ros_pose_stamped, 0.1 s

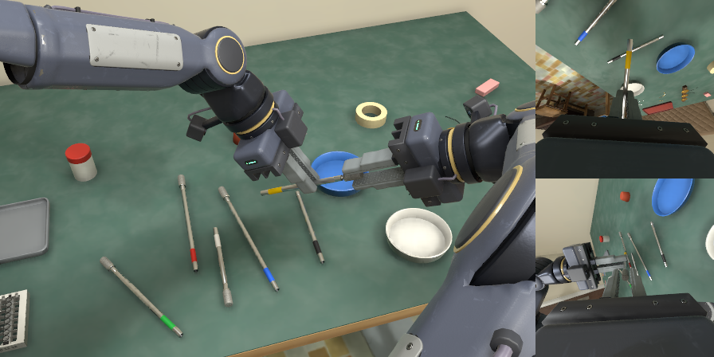R 629 -142 173, 0 85 -53, 12 -53 -84, 19. L 628 -74 138, 17 -51 -84, 98 9 15, 7. Camera 131 -233 655, 65 29 -70, 38 -92 -2
right_pose: {position: {x: 0.6289, y: -0.1416, z: 0.1733}, orientation: {x: -0.873, y: -0.051, z: -0.030, w: 0.484}}
right_gripper: {position: 0.0187}
left_pose: {position: {x: 0.6277, y: -0.0744, z: 0.1380}, orientation: {x: 0.660, y: 0.696, z: -0.132, w: 0.249}}
left_gripper: {position: 0.0066}

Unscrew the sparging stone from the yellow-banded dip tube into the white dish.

right_pose: {position: {x: 0.6294, y: -0.1417, z: 0.1723}, orientation: {x: -0.869, y: 0.099, z: 0.053, w: 0.481}}
right_gripper: {position: 0.0000}
left_pose: {position: {x: 0.6277, y: -0.0745, z: 0.1380}, orientation: {x: 0.660, y: 0.696, z: -0.132, w: 0.250}}
left_gripper: {position: 0.0000}
